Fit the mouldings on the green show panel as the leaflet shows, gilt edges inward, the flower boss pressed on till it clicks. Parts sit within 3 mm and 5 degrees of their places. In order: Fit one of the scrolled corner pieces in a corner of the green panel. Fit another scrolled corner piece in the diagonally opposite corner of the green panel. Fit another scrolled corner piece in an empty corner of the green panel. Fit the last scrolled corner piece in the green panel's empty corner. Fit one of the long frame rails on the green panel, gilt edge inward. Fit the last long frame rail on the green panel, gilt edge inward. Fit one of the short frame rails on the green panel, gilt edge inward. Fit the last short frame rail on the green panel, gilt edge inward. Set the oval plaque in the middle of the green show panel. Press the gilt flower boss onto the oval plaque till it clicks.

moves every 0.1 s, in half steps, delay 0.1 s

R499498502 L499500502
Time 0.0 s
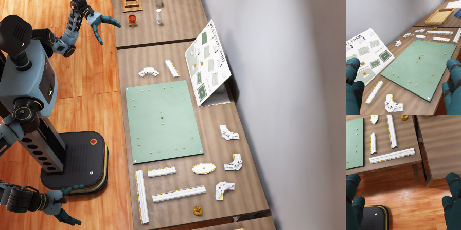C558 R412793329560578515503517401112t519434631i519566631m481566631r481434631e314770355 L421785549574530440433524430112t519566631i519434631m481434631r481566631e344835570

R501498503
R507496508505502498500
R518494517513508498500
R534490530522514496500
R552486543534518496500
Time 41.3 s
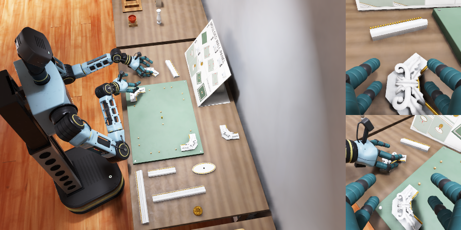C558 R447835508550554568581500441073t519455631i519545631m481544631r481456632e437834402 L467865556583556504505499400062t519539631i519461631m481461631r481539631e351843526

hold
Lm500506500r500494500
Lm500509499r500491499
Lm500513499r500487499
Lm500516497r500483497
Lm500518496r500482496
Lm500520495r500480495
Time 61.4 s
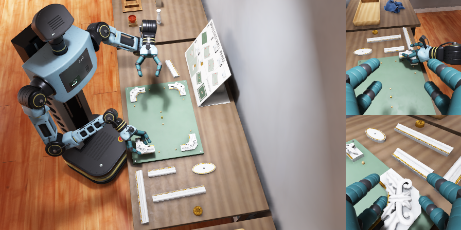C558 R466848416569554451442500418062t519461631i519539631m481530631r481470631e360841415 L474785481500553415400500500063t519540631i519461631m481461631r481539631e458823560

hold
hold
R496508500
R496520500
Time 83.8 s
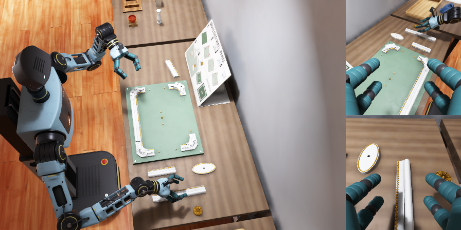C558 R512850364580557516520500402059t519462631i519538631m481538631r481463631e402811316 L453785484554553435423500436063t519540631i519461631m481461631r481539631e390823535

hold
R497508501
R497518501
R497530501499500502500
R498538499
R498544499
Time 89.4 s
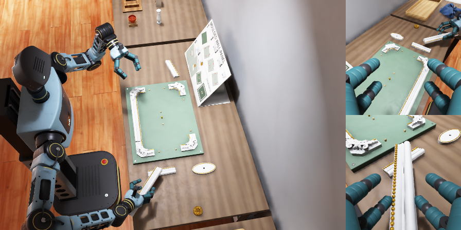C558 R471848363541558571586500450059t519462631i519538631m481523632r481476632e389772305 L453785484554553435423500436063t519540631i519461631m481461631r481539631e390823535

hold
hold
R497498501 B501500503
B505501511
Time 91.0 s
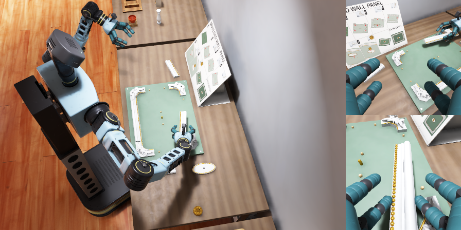C558 R519848449499558582600500501059t519462631i519538631m481523632r481476632e478772357 L442785544580553472467500406063t519540631i519461631m481461631r481539631e361823555

B525503555
B520503545
B515502534
B510501522
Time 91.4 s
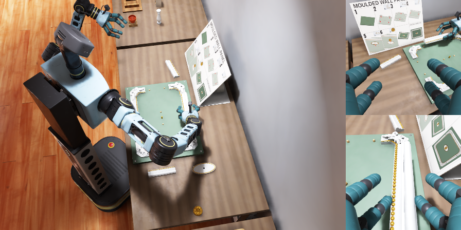C558 R523848475487558581599500515059t519462631i519538631m481523632r481476632e495772378 L433785558583553483481500402063t519540631i519461631m481461631r481539631e352823558

B504500510
hold
hold
hold
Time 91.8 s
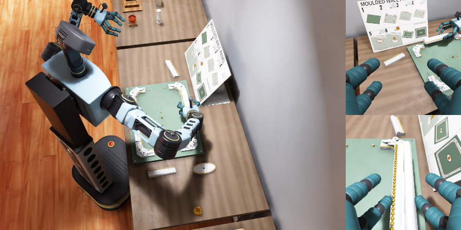C558 R523848478486557581599500517059t519462631i519538631m481523632r481476632e497772381 L432785559584553485482500402063t519540631i519461631m481461631r481539631e351823558

hold
hold
hold
hold
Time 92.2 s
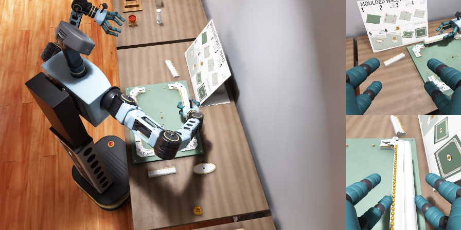C558 R523848478486558581599500517059t519462631i519538631m481523632r481476632e497772381 L432785559583553485482500402063t519540631i519461631m481461631r481539631e351823558

R497506496
R497516494
R498528492
R497532489500502500500
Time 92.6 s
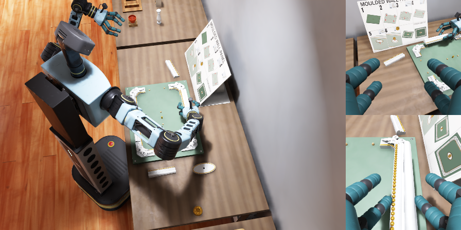C558 R523851477486557581599500517059t519462631i519538631m481523632r481476632e498773381 L432785559583553485482500402063t519540631i519461631m481461631r481539631e351823558

R498528492
R497520494
R497512496
hold
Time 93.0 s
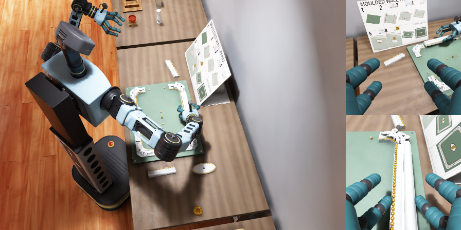C558 R523855476487557581599500516059t519462631i519538631m481523632r481476632e498776381 L432785559583553485482500402063t519540631i519461631m481461631r481539631e351823558

hold
hold
hold
R497506501
R497512501
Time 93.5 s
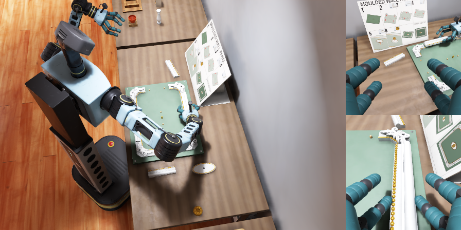C558 R523855476487557581599500516059t519462631i519538631m481523632r481476632e498776381 L432785559583553485482500402063t519540631i519461631m481461631r481539631e351823558

R497516501
R498516499
R498514499
R498514499
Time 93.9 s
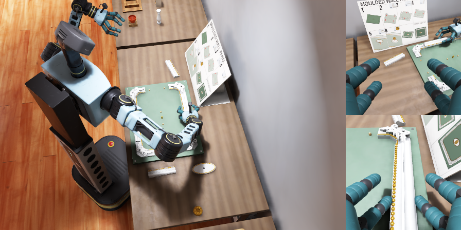C558 R523858476487557581599500516059t519462631i519538631m481523632r481476632e498778381 L432785559583553485482500402063t519540631i519461631m481461631r481539631e351823558

R498512499
R498514499
hold
hold
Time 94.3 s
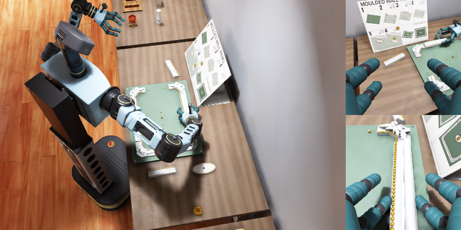C558 R523860476487557581599500516059t519462631i519538631m481523632r481476632e499780382 L432785559583553485482500402063t519540631i519461631m481461631r481539631e351823558

hold
hold
Rm500497499r500503499
Rm500499500r500501500
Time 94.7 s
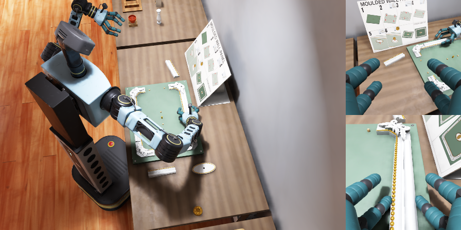C558 R523860476487557581599500516059t519462631i519538631m481524632r481475632e499780382 L432785559583553485482500402063t519540631i519461631m481461631r481539631e351823558

Rt500499500i500501500m500501500r500499500
Rt500496500i500504500m500502500r500497500
R498492499t500495500i500505500m500504500r500496500
R498484499t500499500i500501500
R498470499t500503500i500497500m500508499r500492499
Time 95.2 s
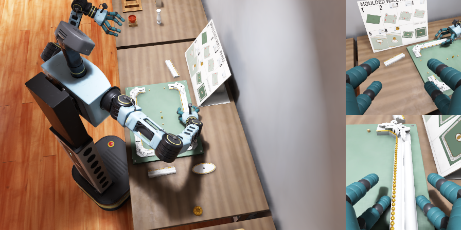C558 R523859476487558581599500516066t519459631i519541631m481528633r481472632e498779381 L432785559583553485482500402063t519540631i519461631m481461631r481539631e351823558

R497456501m500511499r500489499
R494442506r500491499
R492430511i500499500m500505499r500495499
R482414525e480482482
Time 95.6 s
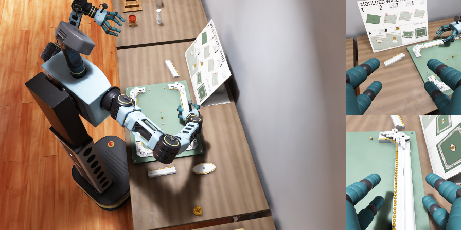C558 R523851477487558581599500516060t519462631i519538631m481537632r481462631e496777379 L432785559583553485482500402063t519540631i519461631m481461631r481539631e351823558

R476400537e480482482
R468396547
R466400550
R471422541
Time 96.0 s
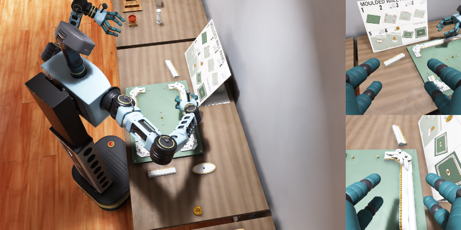C558 R518835484487558580599500516060t519462631i519538631m481538631r481462631e493773377 L432785559583553485482500402063t519540631i519461631m481461631r481539631e351823558

R479444530
R486468518
hold
hold
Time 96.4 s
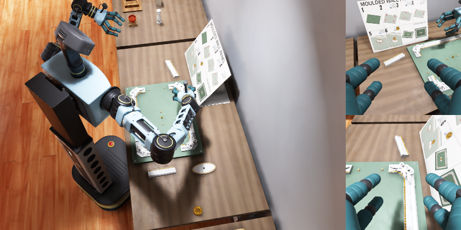C558 R516828488487558581599500516060t519462631i519538631m481538631r481462631e493772377 L432785559583553485482500402063t519540631i519461631m481461631r481539631e351823558

hold
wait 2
R498500504501498498500
R495500518499492497500
R491500538498484495500
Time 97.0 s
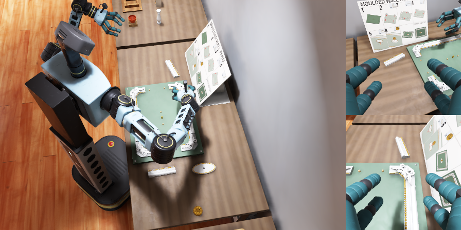C558 R516828489486558581598499518060t519462631i519538631m481538631r481462631e494773378 L432785559583553485482500402063t519540631i519461631m481461631r481539631e351823558

R485502562496476491500
R480502584497470489500
R475498607498466487500
R470494624499466488500e569574612
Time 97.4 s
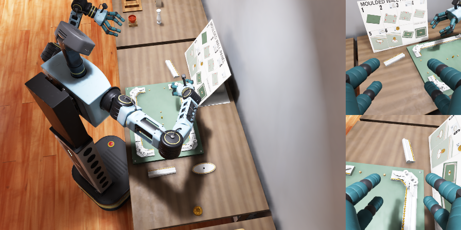C558 R513829501476560576594495533060t519462631i519538631m481538631r481462631e503780388 L432785559583553485482500402063t519540631i519461631m481461631r481539631e351823558

R465490638502470488500e562588626
R463486646503478490500e546598634
R463482646505486496500e528604642
R466480640506496501500e507608640
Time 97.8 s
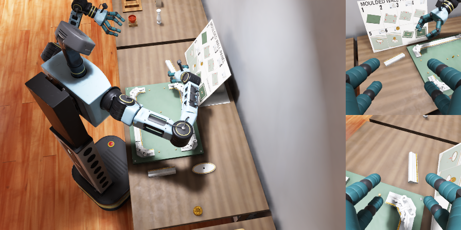C558 R507827524468561572587490547060t519462631i519538631m481538631r481462631e512795409 L432785559583553485482500402063t519540631i519461631m481461631r481539631e351823558

R468480628505504507500e488604632
R473486610505510512500e473596619
R479492591503514515500e465580604
R483498570500514516500e462566584
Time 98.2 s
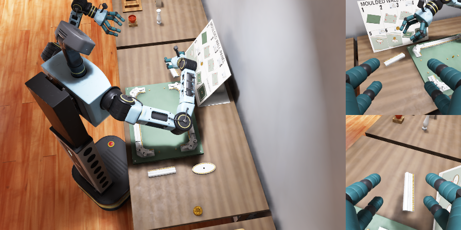C558 R503824544466558574589494545060t519462631i519538631m481538631r481462631e510810429 L432785559583553485482500402063t519540631i519461631m481461631r481539631e351823558

R487500550500512513500e467548562
R490502531500508509500e477532540
hold
hold
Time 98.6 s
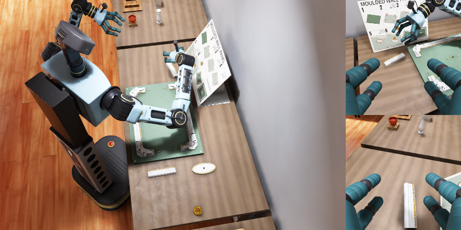C558 R501825551466556576591500541060t519462631i519538631m481538631r481462631e505817437 L432785559584553485482500402063t519540631i519461631m481461631r481539631e351823558

R500498500500502500500
hold
hold
hold
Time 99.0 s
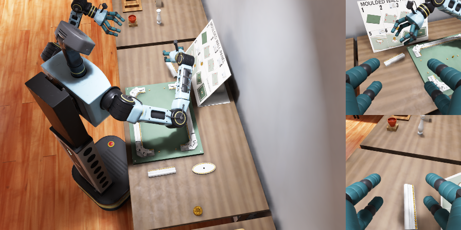C558 R501825551467556576592500540060t519462631i519538631m481538631r481462631e505817438 L432785559584553485482500402063t519540631i519461631m481461631r481539631e351823558

hold
hold
R500498496
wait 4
R498512504t500505500i500495500m500495500r500505500
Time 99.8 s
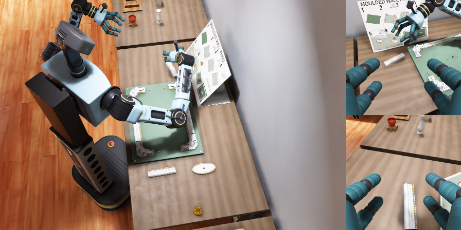C558 R501824551467556576592500540060t519462631i519538631m481538631r481462631e505817437 L432785559584553485482500402063t519540631i519461631m481461631r481539631e351823558

R499528511
R499560522502500501500t500501500i500499500m500499500r500501500
R500586534504500502500t500508498i500488498m500488498r500512498
R500606543t500501500i500499500m500499500r500501500
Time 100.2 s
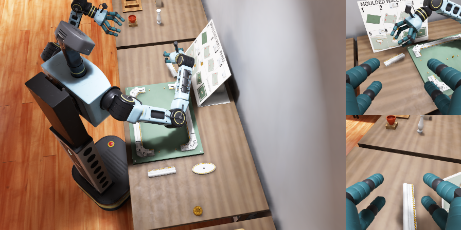C558 R501833554466555576592500540050t519467631i519533631m481533631r481467631e503819440 L432785559584553485482500402063t519540631i519461631m481461631r481539631e351823558

R501608546504500500500t500508499i500488498m500488498r500512498
R499590536t500498501i500503501m500503501r500497501
R498564524503500499500
R500536513m500506501
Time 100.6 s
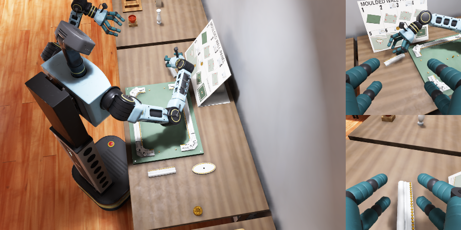C558 R502848561466554577591500541044t519469631i519529631m481529631r481470631e498824445 L432785560583553485482500402063t519540631i519461631m481461631r481539631e351823558

Ri500503500
hold
hold
hold
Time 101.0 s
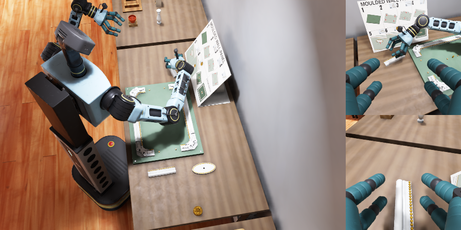C558 R502850562466554577591500540048t519468631i519532631m481532631r481468631e497824446 L432785559584553485482500402063t519540631i519461631m481461631r481539631e351823558

R498506499
R497518501
R496530503
R498538504
R498544504499500502500
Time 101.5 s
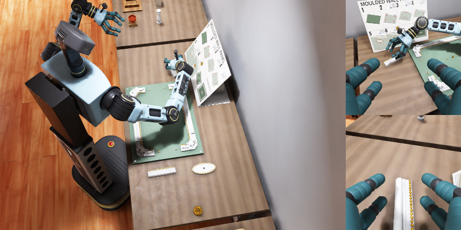C558 R501854563466554577591500541048t519468631i519532631m481532631r481468631e496825447 L432785559584553485482500402063t519540631i519461631m481461631r481539631e351823558

R499546502
R498542499
R499536497
R499528497
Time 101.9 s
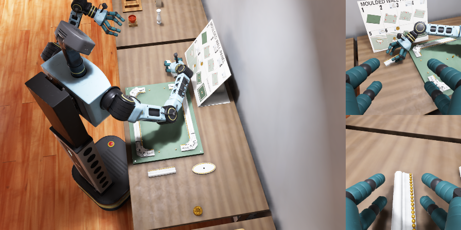C558 R501862563465554577591501541048t519468631i519532631m481532631r481468631e494827449 L432785560584553485482500402063t519540631i519461631m481461631r481539631e351823558

R499520497
hold
hold
hold
